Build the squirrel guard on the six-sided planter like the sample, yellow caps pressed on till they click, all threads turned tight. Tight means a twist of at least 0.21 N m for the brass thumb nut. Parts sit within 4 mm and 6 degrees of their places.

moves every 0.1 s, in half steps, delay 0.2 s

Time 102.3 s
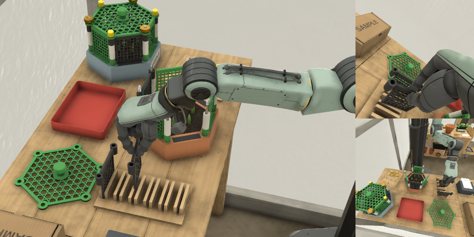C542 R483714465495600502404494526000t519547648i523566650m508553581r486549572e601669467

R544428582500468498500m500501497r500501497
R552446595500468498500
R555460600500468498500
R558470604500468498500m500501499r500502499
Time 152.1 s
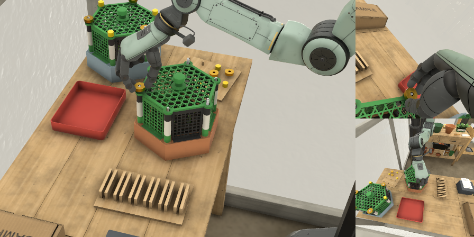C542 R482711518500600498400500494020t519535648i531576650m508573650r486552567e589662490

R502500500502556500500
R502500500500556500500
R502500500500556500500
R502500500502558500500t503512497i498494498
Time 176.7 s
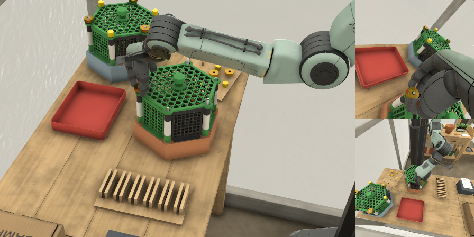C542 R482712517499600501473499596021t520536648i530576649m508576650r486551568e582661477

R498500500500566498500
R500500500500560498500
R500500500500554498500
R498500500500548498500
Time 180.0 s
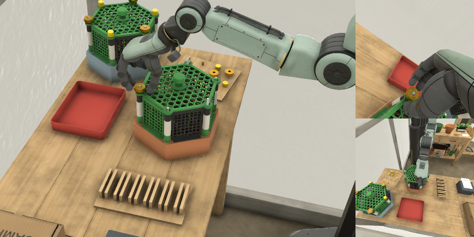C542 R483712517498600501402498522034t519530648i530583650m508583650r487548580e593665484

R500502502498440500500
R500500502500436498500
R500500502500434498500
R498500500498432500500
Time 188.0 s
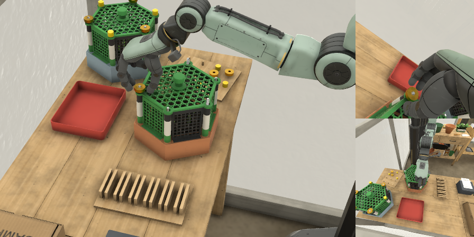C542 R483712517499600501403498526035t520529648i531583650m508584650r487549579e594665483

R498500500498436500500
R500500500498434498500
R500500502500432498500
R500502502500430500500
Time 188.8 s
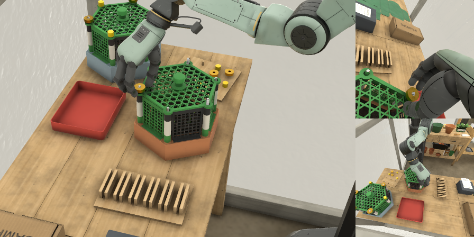C542 R483712518498600499427498432035t520529648i531583650m508584650r487549579e577653500

R500498500500456498500
R500498500500466500500
R500498500500482500500
hold
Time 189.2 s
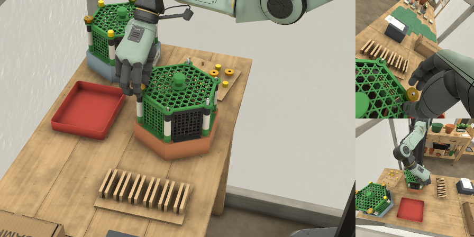C542 R483712518499600499460498408035t520529648i531583650m508584650r487549579e564639507

hold
R500500500t500501500i500499500m500498500
R500502500t500504500i500496500m500495500
hold
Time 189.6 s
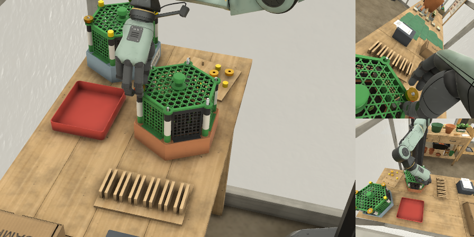C542 R483712518499600498467498405035t520529648i531583650m508584650r487549579e561634509

Rt500504500i500496500m500495500
R500500500500502500500t500503500i500496500m500495500
R500500500500506500500t500503500i500496500
R500500500500518500500t500503500m501500500
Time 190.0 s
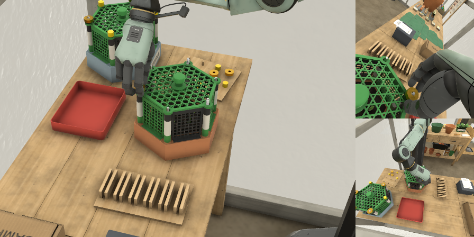C542 R482712518499600498467498406027t520533648i531579650m508579650r487549579e561634509

R500500500500530500500t500504499i499499500m500497499
R502500500500540500500t501512496i498495498m500493497r500500497
R502500500500548500500t502518494i498492497m499490496
R500500500500554502500t502511497i499494498m500494497r500500496
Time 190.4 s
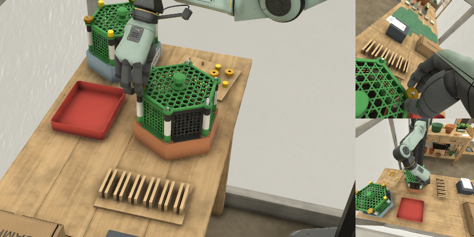C542 R482712518499600499455499411023t519535649i531576650m508577650r487549579e565640507

R500498500500562502500t502511497m500494497r500500497
R502498498500570500500t502513496i499493498m500493497r500500497
R502498498500572500500t501514496r500500497
R500498498500568502500r500501497
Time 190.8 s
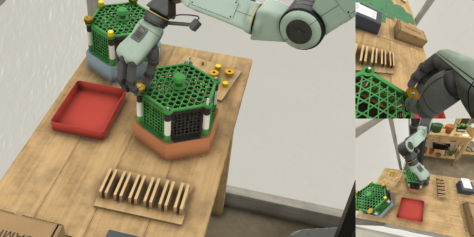C542 R482712518499600499422499437020t520536648i531576649m508575649r487549575e578654499

R500498498500566502500r500501497
R500498498500564500500
R500498498502560500500r500501497
R500498498502558500500
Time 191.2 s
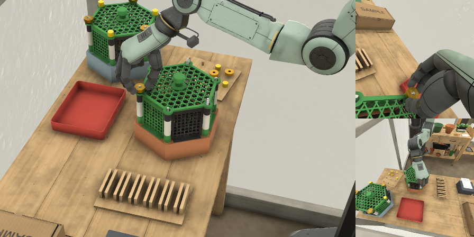C542 R483712518498600499401498486020t519537648i531576649m508575649r487550571e590663490

R500498500500558500500
R500498500500556500500t503513497r500501499
R500498498502556500500
R500498498502558500500
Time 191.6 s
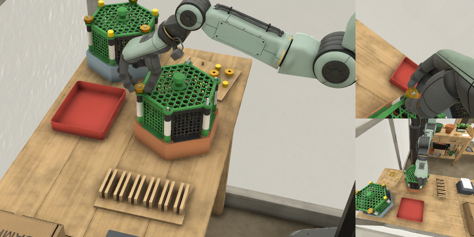C542 R483712518498600500405499531020t519537648i531576649m508575649r487551568e594666483

R500498498500560500500
R500498498500562500500
R498498498500564500500t502512497i499494498m500494498
R498498498500568498500
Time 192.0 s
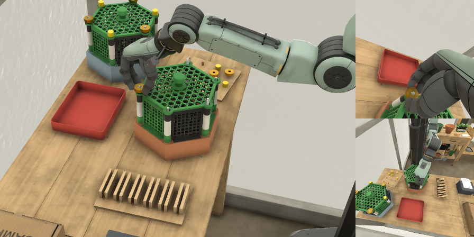C542 R483712518498600501428498569020t520536648i531576649m508575649r486552568e592665479

R498498500500570498500
R498500500502574498500t502511497
R500498500502574498500i499495499m500495498
R500498500500568498500
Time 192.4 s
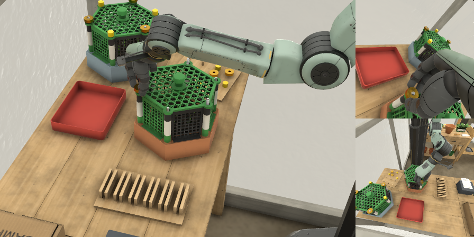C542 R482712517499600501471499596020t520536648i531575649m508575649r487552568e581660477

R498498500498564498500
R500498500498558498500
R500500500500550498500
R498500500500546498500t502510497
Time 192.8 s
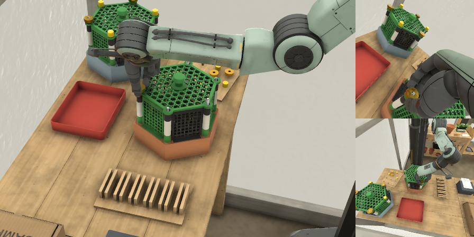C542 R482712517500600502524498597020t519536648i531575650m508575649r487552568e565649476

R500498500498538498500
R500498502498528498500
R500498500498516498500
hold
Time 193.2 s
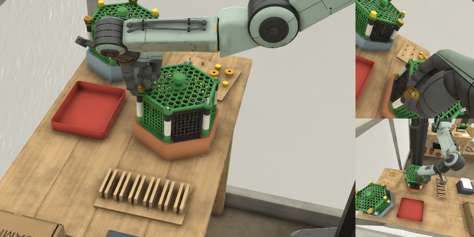C542 R482712517500600502556498583020t519536648i531575650m508576649r487552568e551635478

Rt504511497
hold
Rt502508498i499496499m500496499
Rt500503500i500499500m500499500
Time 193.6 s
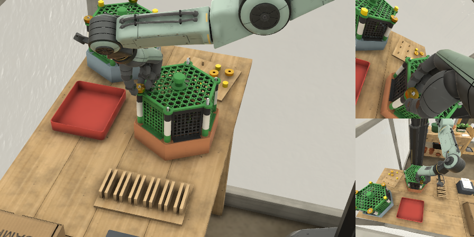C542 R482712517501600502561498579020t519536648i531575650m508576649r487552568e547629479

R500498500500498500500t499500500i500501500m500501500
R500498500500492500500t499499500
R500498500500482500500m500501500
R502500500500470500500t500499500i500501500m500501500
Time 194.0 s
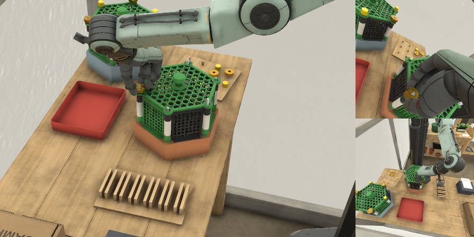C542 R482712517501600501561498579022t519535648i531576650m508576650r487552568e548630479

R502500500500460500500t500497500i500503500m500503500
R502500500500452500500t500494500i500506500m500506499r500499503
R502500500500444500500r500499506
R502500500500440502500t500498500m500503500r500499506
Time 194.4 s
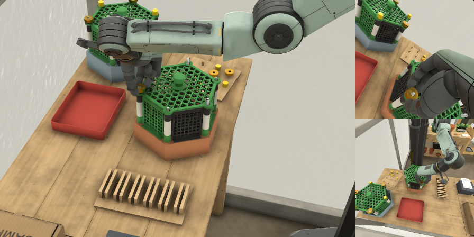C542 R482712517501600501542498591026t519533648i531578650m508579650r487552568e557641477

R502502500500434502500r500499507
R502502500500428500500t501500500r500499506
R502500500500426500500r500498505
R502500500500428502500
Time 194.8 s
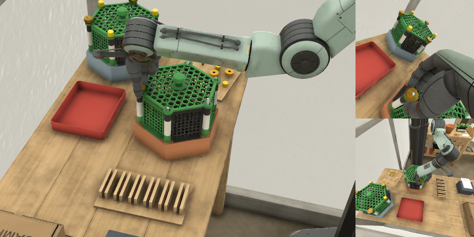C542 R482712517500600501497499600035t519529648i531583650m508584650r487550575e573655476

R502502502500432502500
R502502500500434502500
R500502500500438502500
R500502502498440500500
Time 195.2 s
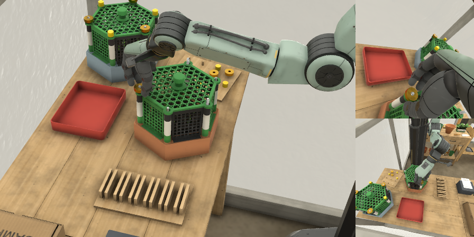C542 R483712517500600502445498583035t520529648i531583650m508584650r487548580e587663478

R500500502498442500500
R500502502498444500500
R500502500498444500500
R500500500498444500500
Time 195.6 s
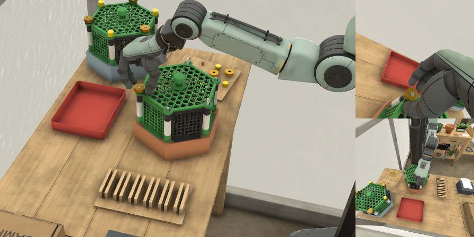C542 R483712517499600501413498549035t520529648i531583650m508584650r487548580e593666481

R500500502498444500500
R500502502498442500500
R498500500500440500500
R498500500500438500500
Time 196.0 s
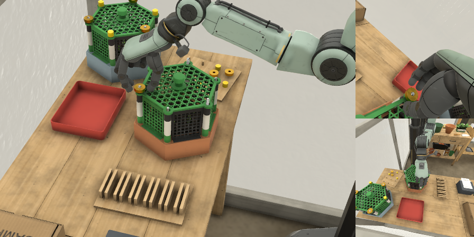C542 R483712518498600501400498508035t520529648i531583650m508584650r487548580e593665486

R500500502498434498500
R500500502498430498500
R500500502498430498500
R500500500500432498500
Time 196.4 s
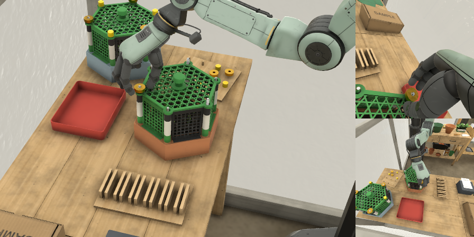C542 R483712518498600500408498460035t520529648i531583650m508584650r487548580e585659494

R500498500500438500500
R500498500500446498500
R500500500500454498500
R500500500500462500500
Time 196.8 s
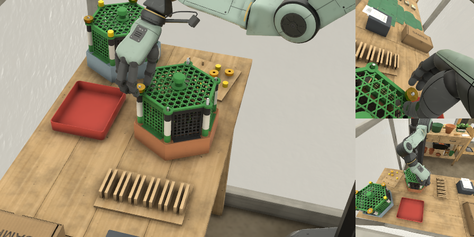C542 R482712518498600499440498420035t520529648i531583650m508584650r487548580e572648503

R500498500500472500500
hold
hold
hold
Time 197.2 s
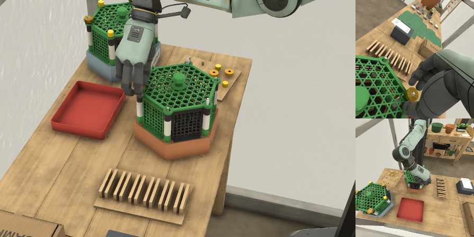C542 R482712518499600499467498406035t520529648i531583650m508584650r487548580e561635508

hold
R500502500t500502500i500497500m500497500
R500504500t500504500i500495500m500495500
Rm500495500
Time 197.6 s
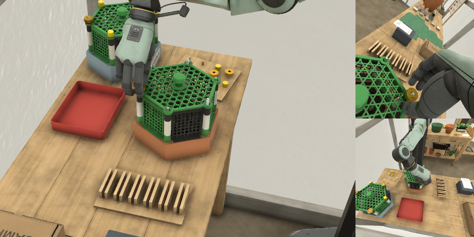C542 R482712518499600499467498406035t520529648i531583650m508584650r487548580e561635509

Rt500503500i500495500m500495500
R500498500500502500500t500503500i500496500m500495500
R500500500500506500500
R500500500500516500500t500499500i499499500m500499500
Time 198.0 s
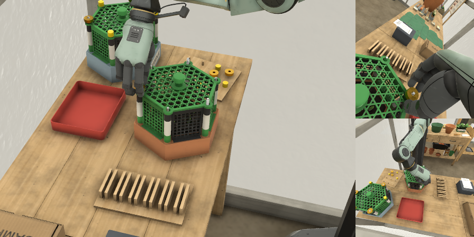C542 R482712518499600499467498406026t520533648i531578650m508578650r487548580e561635509

R500500500500530500500t500508498i499496499m500496498r500500498
R502500500500542500500t501516495i498492497m500492496r500500496
R502500500500548500500t502519495i499490497m500491496
R502500500500554500500t502516496i499492498r500500496
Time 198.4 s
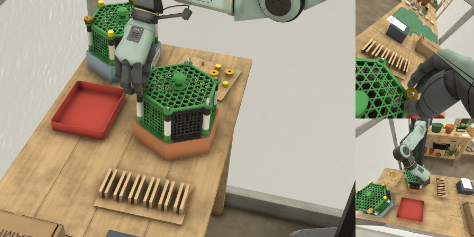C542 R482712518499600499455499411023t520534648i531576650m508576650r487548579e565641506

R502498500500562500500t503516496i499491498m499491497r500500497
R502498500500570502500i498492498r500500497
R502500500500572502500t502514497m499492497r500501497
R502500500500568502500t502511498i498493498m500494498r500501497
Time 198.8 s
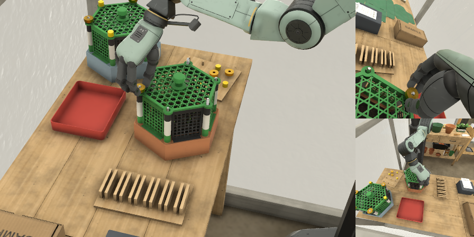C542 R482712518499600499422499437020t519536648i531574650m508576650r487548574e578653499

R500500498500566500500t502510498i499494498r500501497
R500500498500564500500t502508498i499495498m500495498r500501497
R500500498502560500500t502507498m500496498
R500500498502558500500t502506498i499496498r500501498
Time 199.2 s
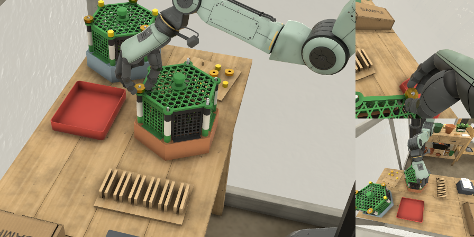C542 R482712518498600499401498486020t519536648i531575650m508576650r487549570e590663490

R500500498502558500500t502507498i499496499r500502499
R502498498500556500500t502509498i499495499m500495498
R500498500500556500500t502512497i499493498m500494497
R500500498502558500500m500493498
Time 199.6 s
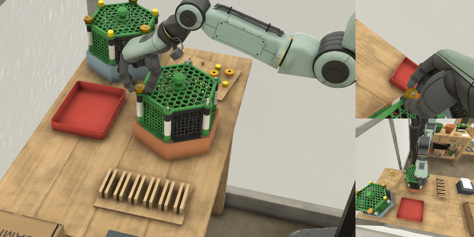C542 R482712518499600500405498531021t519535648i531575650m508576650r487551568e594666483

R500498498502560500500t502511497
R500498498500562500500m500494498
R500500498500564498500
R498500498500568498500t502510498
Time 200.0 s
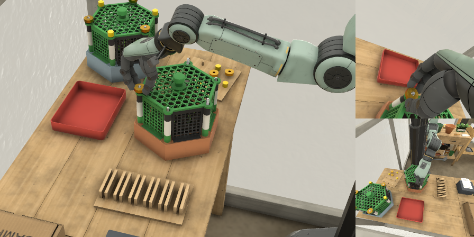C542 R483712518498600501428498569020t519536648i531574650m508575650r487552567e592665479

R500500498500570498500
R500500498500574498500
R498500498500574498500i498495499m500495498
R498498498500568498500
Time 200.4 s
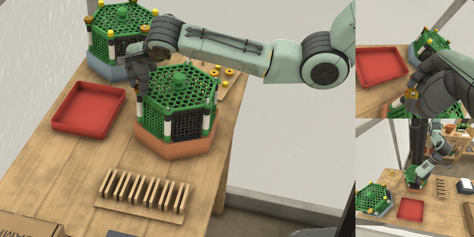C542 R482712518499600501472498596020t519535648i531574650m508575650r487552567e581660477

R500498498500564498500t503510498i499495499
R500500500500558498500t503509498
R498500500500550498500m500495498
R498500500498544498500t503508498i499496498
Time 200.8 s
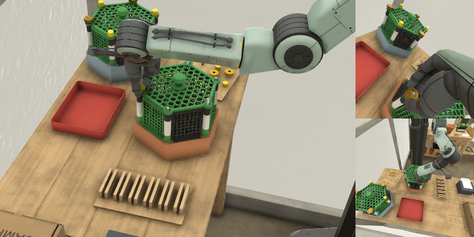C542 R482712517500600502525498597021t519535648i531575650m508575650r487552567e565649476

R498500500498536498500
R500500500498530498500t503507498m500496498
Rt503509498i499495499m500495498
R500498500498504500500t503511497m500494498
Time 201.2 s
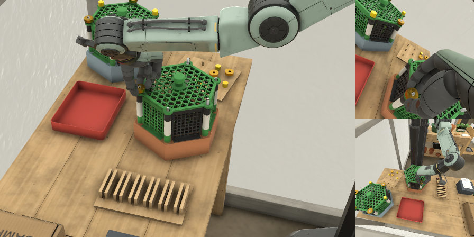C542 R482712518501600502555498583021t519535648i531574649m508575650r487552567e551634479

Rt503512497i499494499
hold
Rt502509498i499495498m500495498
Rt501503499i500499499m500499499
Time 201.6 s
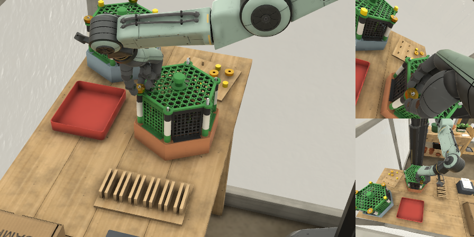C542 R482712517501600502561498579020t520535648i531574650m508575650r487552567e548630479

R500500500500498500500t500499500i500501500m500501500
R500498500500490500500
R500498498500482500500t500499500i500501500m500501500
R500500498500470500500t500499500i500501500m500501500
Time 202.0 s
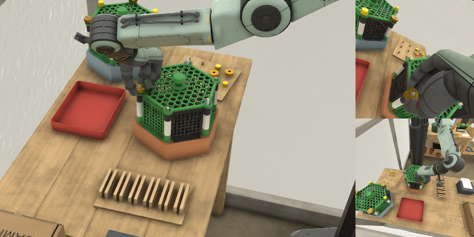C542 R482712518501600501560498580023t520534648i531575650m508577650r487552567e548631479

R502498500500460500500t500497500i500503500m500503500
R502500500500452500500t500495500i500507500m500506500r500499503
R502500500502446500500m500505500r500499506
R502500500502440500500t500498500r500499506
